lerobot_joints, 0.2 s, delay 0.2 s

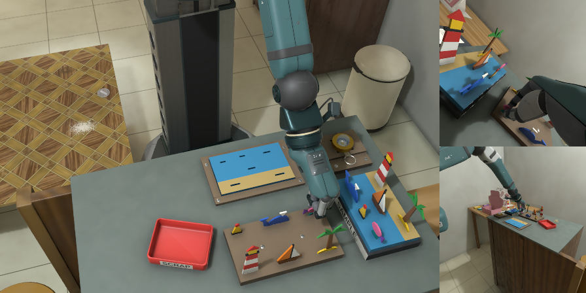R joints 2 55 85 0 -2, 740 -7 972, 6 -2 -100, 100 -1 6, 0, tips 15 38 125, 16 55 126, 6 44 74. Torso joints 772. Base. Camera 1121 -341 1717, -60 22 -77, 34 94 0
{"j1.pos": 1.8, "j2.pos": 54.6, "j3.pos": 85.2, "j4.pos": 0.0, "j5.pos": -1.8, "grip.pos": 0, "thumb_x.pos": 14.9, "thumb_y.pos": 38.4, "thumb_z.pos": 125.4, "index_x.pos": 16.3, "index_y.pos": 54.8, "index_z.pos": 126.0, "middle_x.pos": 6.2, "middle_y.pos": 43.7, "middle_z.pos": 74.0, "t1.pos": 771.5, "forward.pos": 0.0, "left.pos": 0.0, "turn_left.pos": 0.0}

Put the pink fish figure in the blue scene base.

{"j1.pos": 1.9, "j2.pos": 53.4, "j3.pos": 86.0, "j4.pos": 0.4, "j5.pos": -1.9, "grip.pos": 0, "thumb_x.pos": 15.9, "thumb_y.pos": 47.2, "thumb_z.pos": 123.0, "index_x.pos": 17.4, "index_y.pos": 49.4, "index_z.pos": 124.1, "middle_x.pos": 6.2, "middle_y.pos": 43.7, "middle_z.pos": 71.5, "t1.pos": 771.5, "forward.pos": 0.1, "left.pos": 0.0, "turn_left.pos": 0.0}
